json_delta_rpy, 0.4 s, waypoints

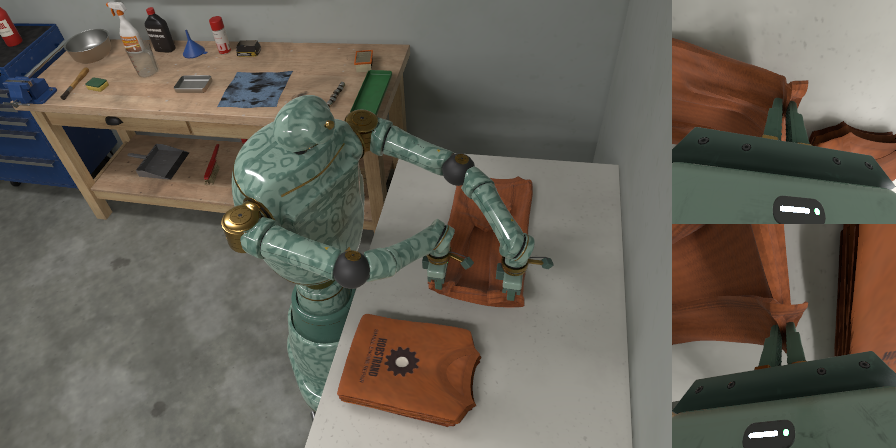R 430 103 108, 0 0 -100, 43 -90 0, 8. L 617 185 109, 0 0 -100, 41 -91 0, 7. Base. Camera 1047 -767 1486, -54 45 -71, 74 65 -14

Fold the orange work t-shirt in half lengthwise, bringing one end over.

{"right": {"position": {"x": 8.6, "y": -19.1, "z": 49.0}, "rotation": {"roll": -0.1, "pitch": 0.2, "yaw": 0.0}, "grip": 0.07}, "left": {"position": {"x": 7.9, "y": -17.2, "z": 48.4}, "rotation": {"roll": 0.0, "pitch": 0.1, "yaw": -0.1}}, "base": {"forward": -0.1, "left": 0.0, "turn_left": 0.0}}
